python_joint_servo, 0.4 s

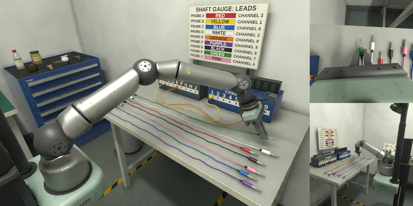R joints 7 65 -52 59 28 50 39, 646 -444 54, 7 -50 -86, -99 -15 1, 12. Torso joints 410. Base. Camera -68 -597 557, 60 64 -47, 70 -71 -7
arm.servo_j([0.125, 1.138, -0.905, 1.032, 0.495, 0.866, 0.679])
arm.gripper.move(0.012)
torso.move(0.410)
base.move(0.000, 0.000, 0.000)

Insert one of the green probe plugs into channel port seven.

arm.servo_j([0.133, 0.993, -0.788, 1.180, 0.477, 0.716, 0.343])
arm.gripper.move(0.001)
